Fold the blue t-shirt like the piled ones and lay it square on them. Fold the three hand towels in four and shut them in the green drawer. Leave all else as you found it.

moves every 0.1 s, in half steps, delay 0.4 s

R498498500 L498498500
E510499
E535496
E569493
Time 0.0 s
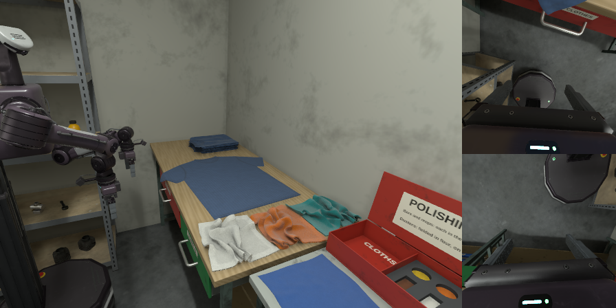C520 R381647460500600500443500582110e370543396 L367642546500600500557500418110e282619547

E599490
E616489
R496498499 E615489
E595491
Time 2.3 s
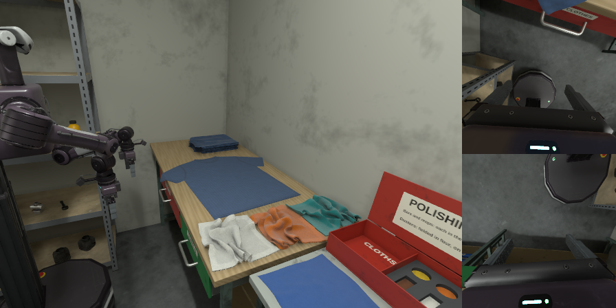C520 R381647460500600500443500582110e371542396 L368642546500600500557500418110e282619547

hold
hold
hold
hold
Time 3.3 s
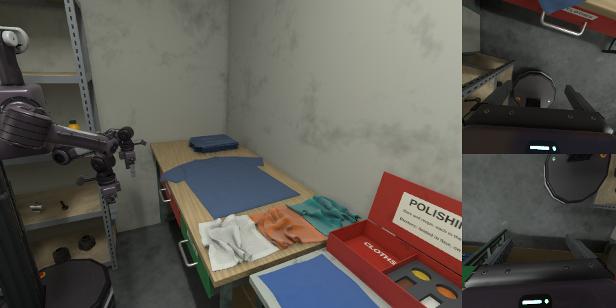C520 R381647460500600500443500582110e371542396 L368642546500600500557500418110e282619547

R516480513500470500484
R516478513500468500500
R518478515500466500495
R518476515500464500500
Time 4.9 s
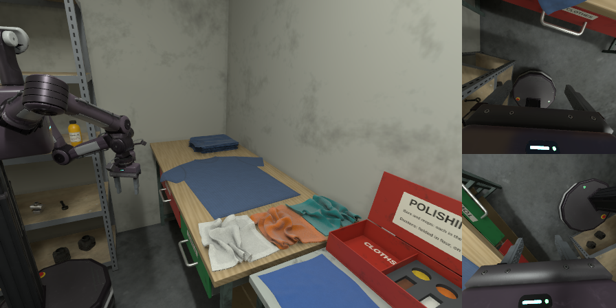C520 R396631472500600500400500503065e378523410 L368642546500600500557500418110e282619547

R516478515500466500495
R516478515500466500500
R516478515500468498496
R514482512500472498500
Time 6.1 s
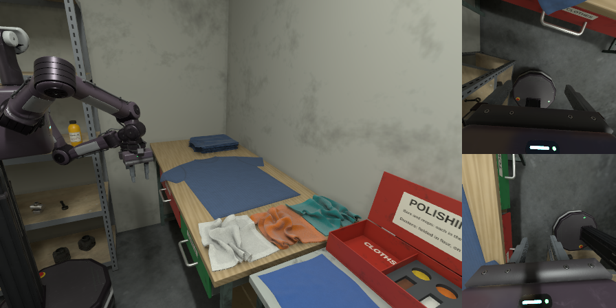C520 R407620480500600500418500443045e378513421 L368642546500600500557500418110e282619547

R494496499
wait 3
B501500500
B505499499
B510497498
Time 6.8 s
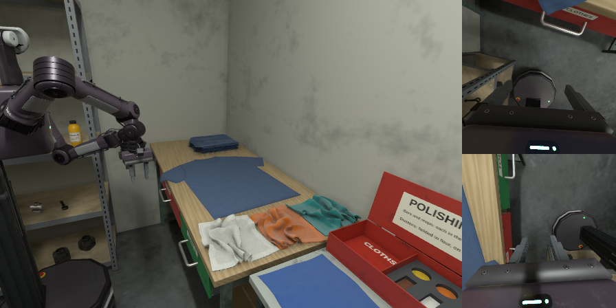C520 R406619479500600500418500443045e378513420 L368642546500600500557500418110e282619547

R500500502 L500500502 B516495497
B522493497
B527492496
B531491495
B535490494
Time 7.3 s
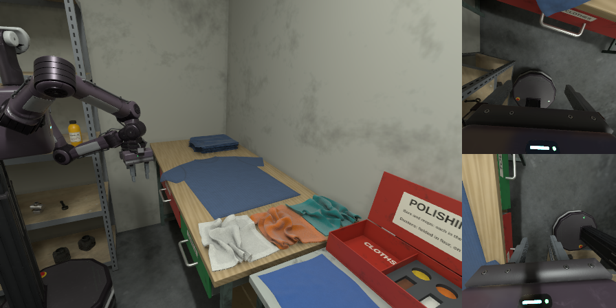C520 R408619480500600500417500444045e380513421 L369642547500600500557500418110e285619547

B539488493
B542487492
B546486492
B549486492
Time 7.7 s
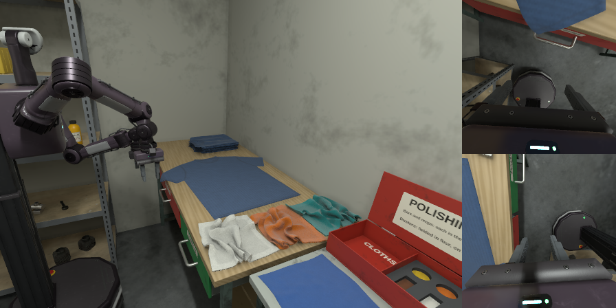C520 R419620482500600500417500445045e390513423 L382642549500600500556500417110e297619551

B551485491
B552484491
B553484491
B554484491
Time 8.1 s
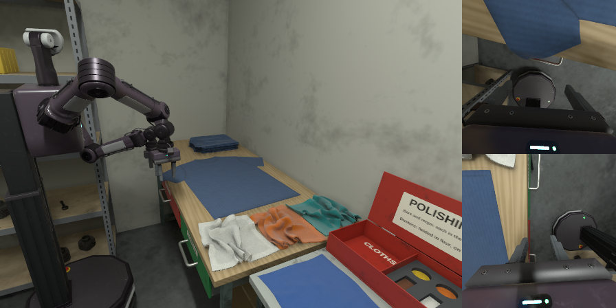C520 R437619484500600500415500447045e407513426 L401642553500600500554500416110e316619556

B554484490
B554484491
B552484491
B551485491
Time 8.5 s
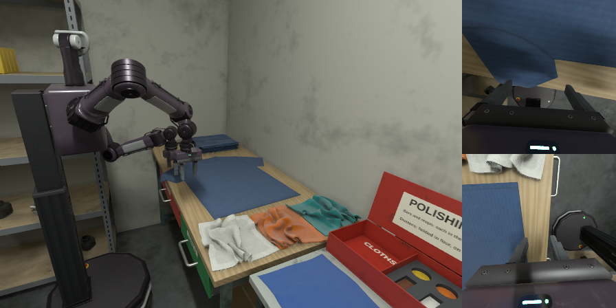C520 R460619487500600500414500449045e428513430 L426642557500600500551500414110e341619562

B549485491
B546486492
B543487493
B540488493
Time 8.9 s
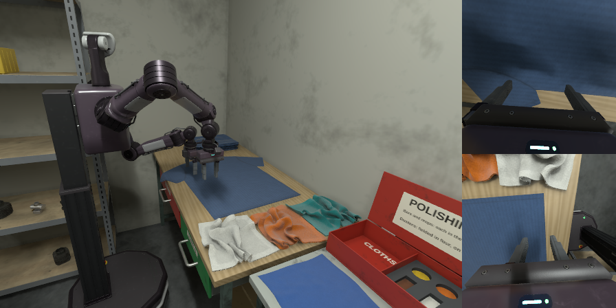C520 R484620489500600500413500451045e450513433 L451642560500600500549500413110e366619568

B536489494
B531491495
B526492496
B522494496
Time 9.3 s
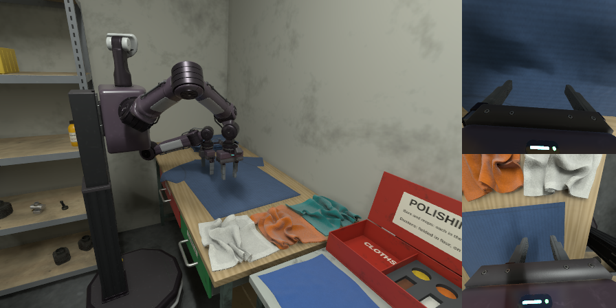C520 R504620491500600500411500454045e469513435 L474642562500600500547500412110e389619572

B517495497
B511497498
B506498499
hold
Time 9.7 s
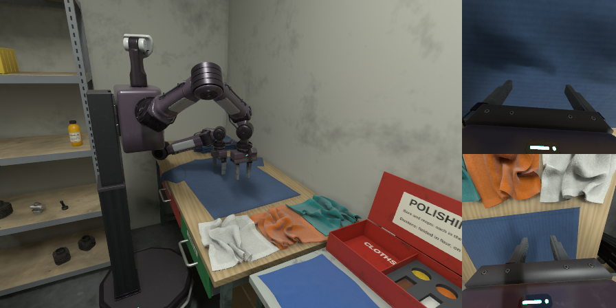C520 R518620491499600500411500455045e482513436 L489643563500600500545500411110e404619575

hold
hold
hold
hold
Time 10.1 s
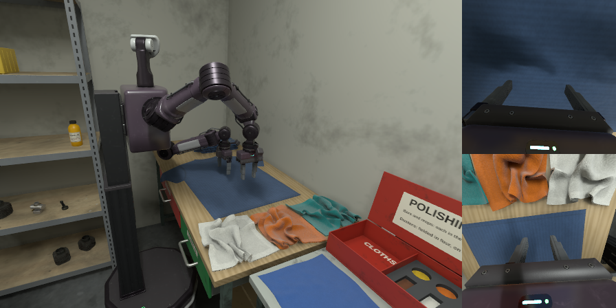C520 R524620492500600500410500456045e487513437 L495643563500600500545500411110e410619576

E499500
E485502
E458506
E425512
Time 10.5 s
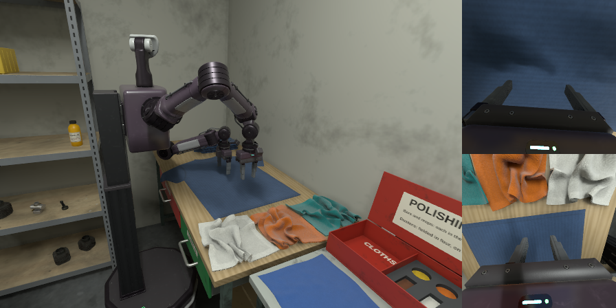C520 R523619491500600500410500456045e487513437 L494642563500600500545500411110e410619576

E394516
E370520
E358522
E358522
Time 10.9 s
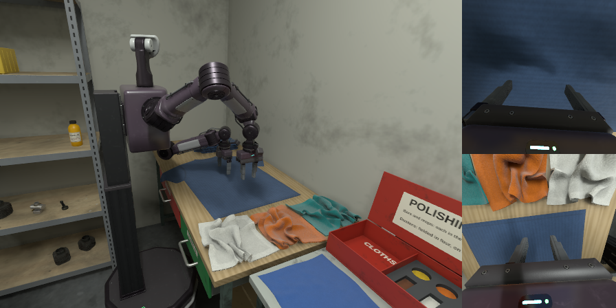C520 R524619491500600500410500456045e487513437 L495642563500600500545500411110e410619576

E370520
E393516
E426511
hold
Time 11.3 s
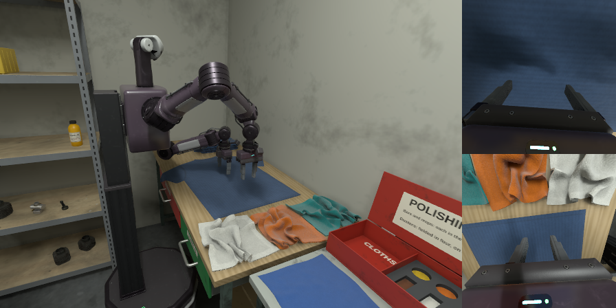C520 R524619491500600500410500456045e487513437 L495642563500600500545500411110e410619576

hold
hold
hold
hold
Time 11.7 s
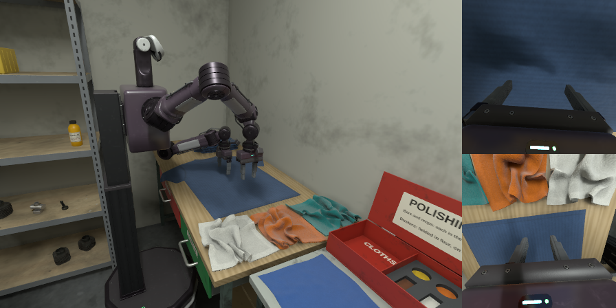C520 R524619491500600500410500456045e487513437 L495642563500600500545500411110e410619576

hold
hold
R501498503 L497496505500502500500
R497498501 L497498501500500500497
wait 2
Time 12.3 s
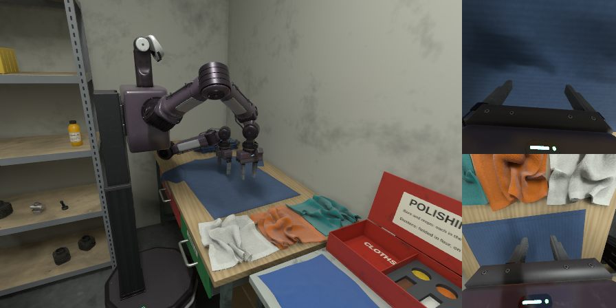C520 R524619491500600500410500456045e487513437 L495642563500600500545500411110e410619576

hold
hold
hold
R497492501 L497494501
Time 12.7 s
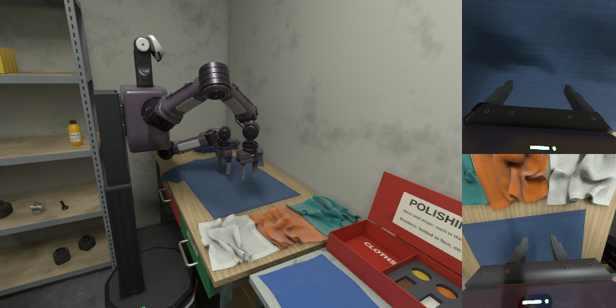C520 R524619491500600500410500456045e487513437 L495642563500600500545500411107e410619576

R497478501e503482504 L497480501e503480499
R497462501e503464504 L497462501e503462499
R496452500e503456504 L497452501e504454500
R496448500e499456502 L497448501e507456499
R497452501e501458503 L497452501e505458498
R497460501e505460504 L497460501e503458499
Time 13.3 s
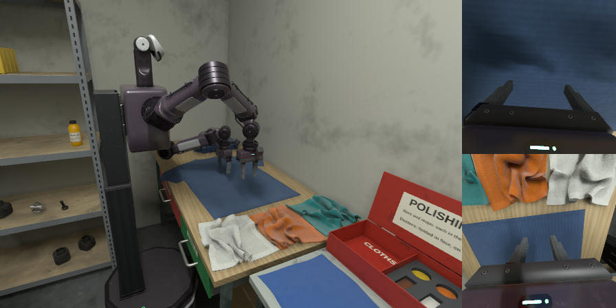C520 R524617491500600500410500456045e487511437 L495641563499600500545500411107e411617576

R497470501e508462506 L497470501e498458499
Re508478506 Le498474499
hold
hold
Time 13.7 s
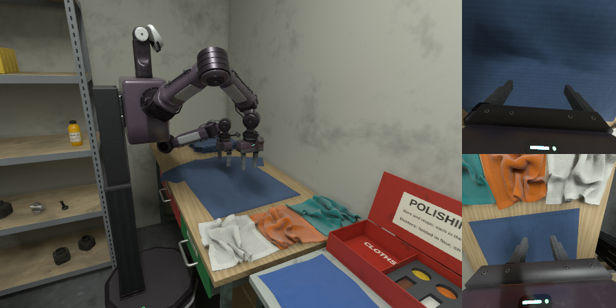C520 R523607491500600500410500456045e487501436 L495630563500600500545500411107e411608575

hold
hold
hold
L505494504502500496500
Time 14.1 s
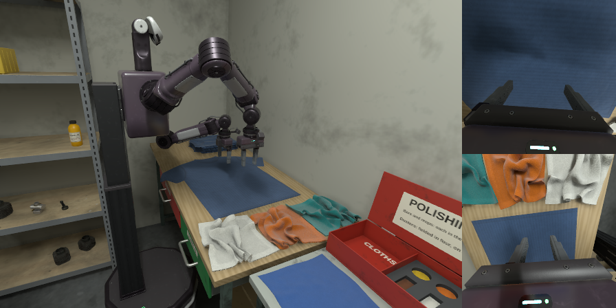C520 R523604492500600500410500456045e488496437 L495626563500600500545500411107e410602575

L522488515505500489500
L544482533511500481500
L564476555518506477500e529488527
L577476588522518477500e534484534
L584476625526532479500e537478547
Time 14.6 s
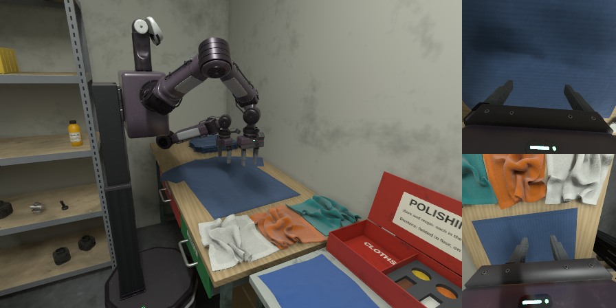C520 R523603491500600500410500456045e487496437 L495626564501600501545500411107e411602576

R497496501 L583472654530544483500
L570474667530554492500
L537492658525554508500
L497516634517552519500
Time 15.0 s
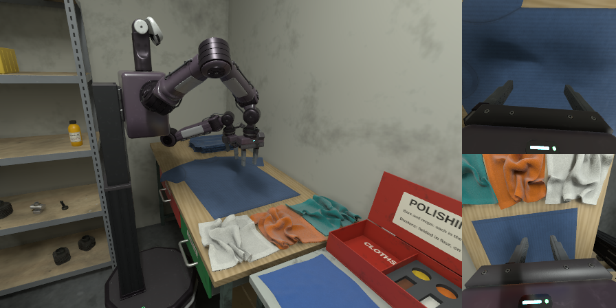C520 R524603491500600500410500456045e487497437 L509622576516598512539505408107e416600582

L471532615512550526500
L459538603507550528500
L456540596502550528500
L451542583499550526500e503490521
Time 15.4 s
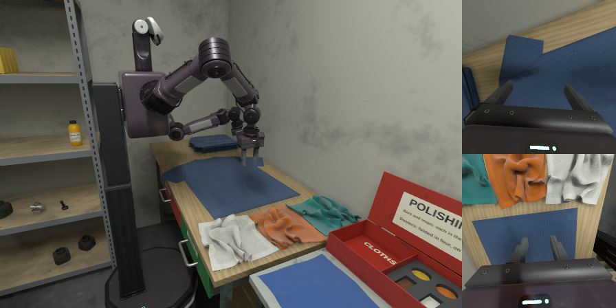C520 R524603492500600500410500456045e487496437 L523618610526593524504524403107e422594594

L447542572495550524500e498494517
L446542561492548521500e498494517
L448538548489546517500e501492516
L453534537489542514500e502492514
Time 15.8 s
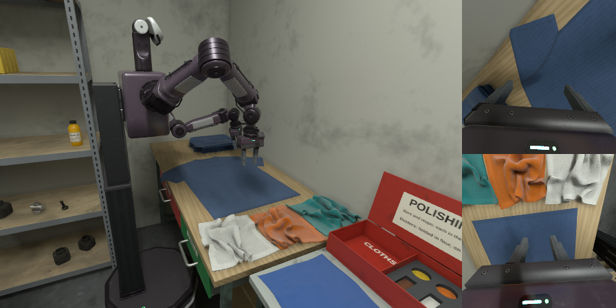C520 R524603491500600500410500456045e487497436 L516626633515597520462525411107e423592599

L459530529489536510500
L465524523490530506500
L471518515493524505500
L478512509494518504500
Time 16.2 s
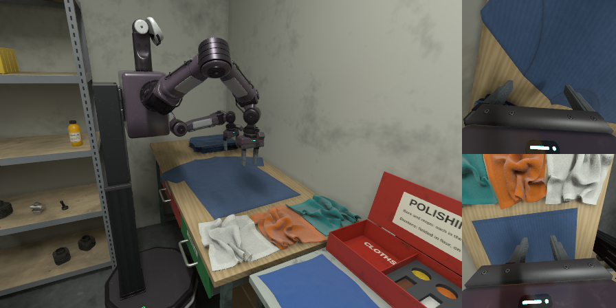C520 R524603492500600500410500456045e487497436 L504636647505599510429511430107e422591602

L486506506496512503500
L492502503
hold
hold
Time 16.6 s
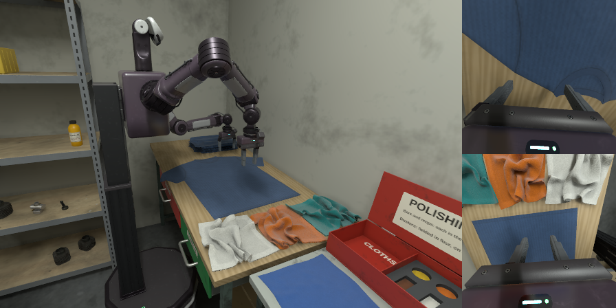C520 R524603492500600500410500456045e487497437 L497642652501600502414502448107e422590604

hold
L498498499
hold
L496496498
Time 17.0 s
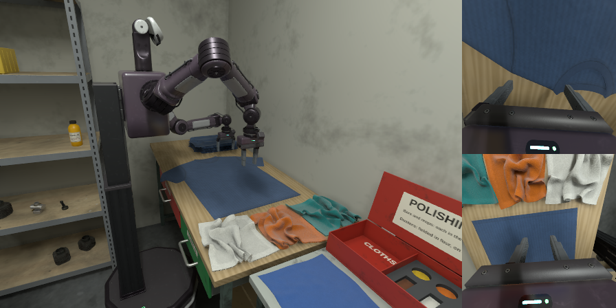C520 R524603492500600500410500456045e487496437 L495643652500600500412500453107e422590605

hold
hold
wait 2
R500498500501500498500
R504496500502500496500
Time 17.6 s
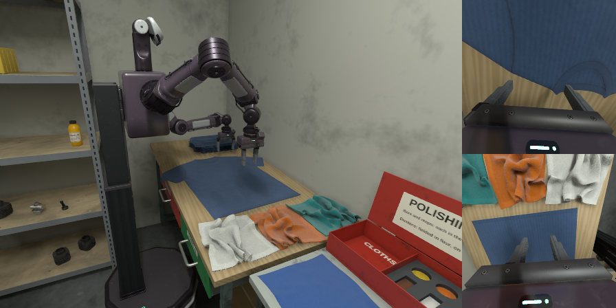C520 R524603492500600500410500456045e487496437 L495643652500600500412500453107e422590605

R512492499504502495500
R519488498506502492500
R526486497507502490500e495516482
R531484495510504489500e493522477
R537482493511504486500e491524473
R541478493511504483500e488524470
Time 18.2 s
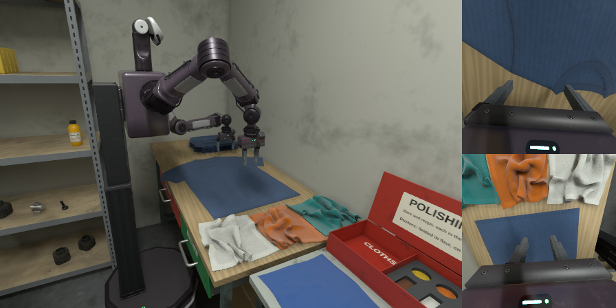C520 R525602492502600502410502456045e487497435 L495643652499600500412500453107e422590605

R546476491511506481500e486530469
R551474487514506480500e484536468
R552472481514508480500e480540464
R553472477513510477500e481546466
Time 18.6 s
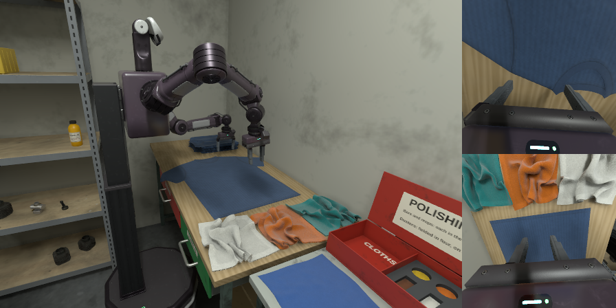C520 R533599491510599509410513459045e484501429 L495643652500600500412500453107e422590605

R552472474513510477500e480552468
R554472471513510477500e479558470
R553474468513512477500
R551478464513514477500
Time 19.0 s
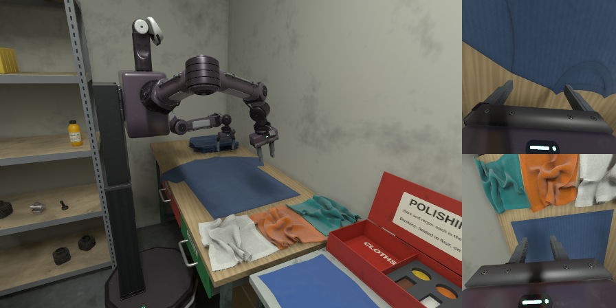C520 R544594488525595518411530465045e479510420 L495642652500600500412500453107e422590605

R545484462512516479500
R542490460511516481500
R538496463511516483500e483580498
R534502467510516485500e487588509
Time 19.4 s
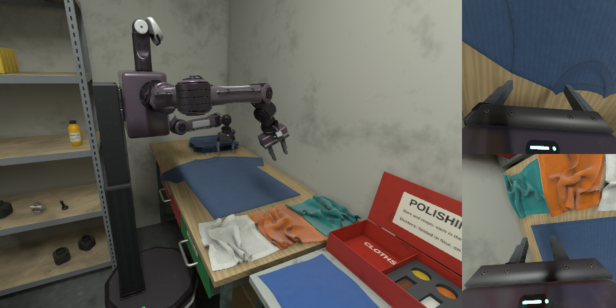C520 R557588482542587525415547477045e474524413 L495642652499600500412500453107e422590605

R529512472511516487500e488588516
R525520481510516489500e491590527
R521528488510514494500e496594540
R519538498508514497500e500592551 L497498501
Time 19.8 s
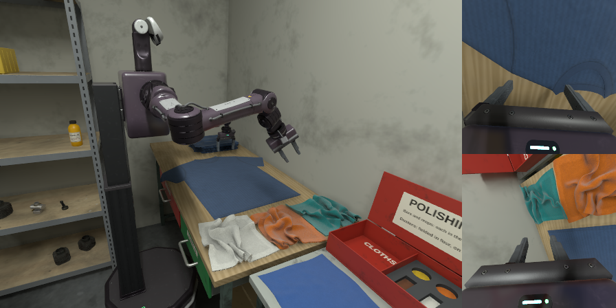C520 R567587473557578527421560491045e469544410 L495642652500600500412500453107e422590605

R518548504509514500500e504588562
R515560514509512504500e507584572
R511572523506510510500e512576581
R508586535504510515500e515568589
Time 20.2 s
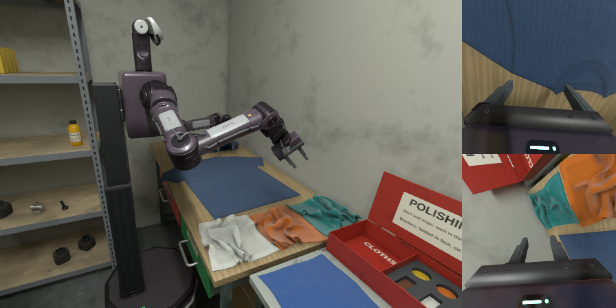C520 R574591469565571526425566506045e466564416 L495642652500600500412500453107e422590605

R500598551504508520500e516560595
R490606571501502525500e518550600
R479608590501496530500e518538604
R467602609500490531500e518528606
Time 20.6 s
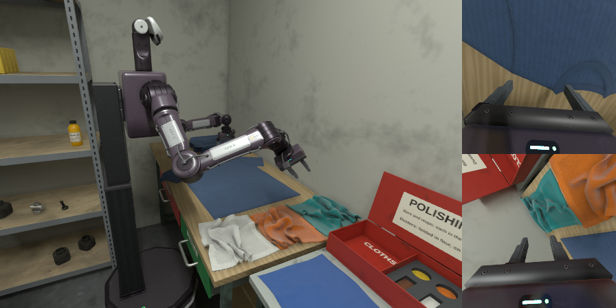C520 R578605471564573524423562516045e467583431 L495642652500600500412500453107e422590605

R456592623499484530500e516518605
R447578637499480530500e517508604
R439562644494472530500e517498602
R440544638489464528500e523488600
